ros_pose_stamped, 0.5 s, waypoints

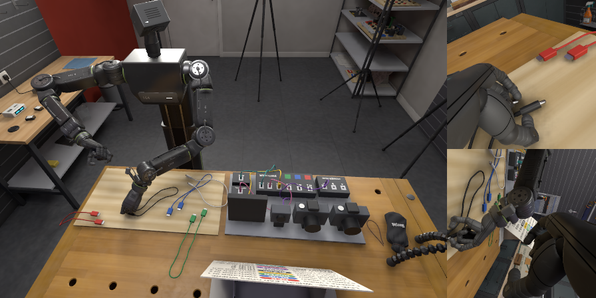R 511 -157 213, 80 22 -56, -21 97 9, 24, tips 14 14 90, 13 65 92, 6 36 62, -9 34 55, -18 33 50. L 581 -73 20, -8 -40 -91, -98 20 0, 15, tips 14 -19 91, 14 -58 92, 5 -37 62, -8 -34 55, -18 -33 50. Base. Camera 1157 432 925, -73 -9 -68, -9 100 -4
right_pose: {position: {x: 0.5109, y: -0.1572, z: 0.2126}, orientation: {x: -0.075, y: 0.881, z: 0.087, w: 0.459}}
right_gripper: {position: 0.0244}
right_thumb: {thumb_x: 0.0136, thumb_y: 0.0137, thumb_z: 0.0905}
right_index: {index_x: 0.0134, index_y: 0.0651, index_z: 0.0915}
right_middle: {middle_x: 0.0057, middle_y: 0.0362, middle_z: 0.0621}
right_ring: {ring_x: -0.0087, ring_y: 0.0337, ring_z: 0.0552}
right_little: {little_x: -0.0178, little_y: 0.0326, little_z: 0.0496}
left_pose: {position: {x: 0.5807, y: -0.0734, z: 0.0202}, orientation: {x: 0.618, y: -0.758, z: 0.131, w: 0.162}}
left_gripper: {position: 0.0152}
left_thumb: {thumb_x: 0.0143, thumb_y: -0.0194, thumb_z: 0.0910}
left_index: {index_x: 0.0141, index_y: -0.0577, index_z: 0.0917}
left_middle: {middle_x: 0.0053, middle_y: -0.0367, middle_z: 0.0624}
left_ring: {ring_x: -0.0083, ring_y: -0.0336, ring_z: 0.0552}
left_little: {little_x: -0.0178, little_y: -0.0329, little_z: 0.0500}
base: {forward: 0.0000, left: 0.0000, turn_left: 0.000}

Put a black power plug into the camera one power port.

right_pose: {position: {x: 0.5102, y: -0.1567, z: 0.2129}, orientation: {x: -0.075, y: 0.881, z: 0.087, w: 0.458}}
right_gripper: {position: 0.0242}
right_thumb: {thumb_x: 0.0136, thumb_y: 0.0135, thumb_z: 0.0905}
right_index: {index_x: 0.0134, index_y: 0.0650, index_z: 0.0916}
right_middle: {middle_x: 0.0057, middle_y: 0.0363, middle_z: 0.0616}
right_ring: {ring_x: -0.0088, ring_y: 0.0337, ring_z: 0.0552}
right_little: {little_x: -0.0175, little_y: 0.0325, little_z: 0.0495}
left_pose: {position: {x: 0.5825, y: -0.0751, z: 0.0039}, orientation: {x: 0.617, y: -0.759, z: 0.131, w: 0.161}}
left_gripper: {position: 0.0050}
left_thumb: {thumb_x: 0.0143, thumb_y: -0.0256, thumb_z: 0.0904}
left_index: {index_x: 0.0150, index_y: -0.0481, index_z: 0.0917}
left_middle: {middle_x: 0.0053, middle_y: -0.0366, middle_z: 0.0621}
left_ring: {ring_x: -0.0083, ring_y: -0.0337, ring_z: 0.0546}
left_little: {little_x: -0.0175, little_y: -0.0328, little_z: 0.0497}
base: {forward: 0.0000, left: -0.0002, turn_left: 0.000}
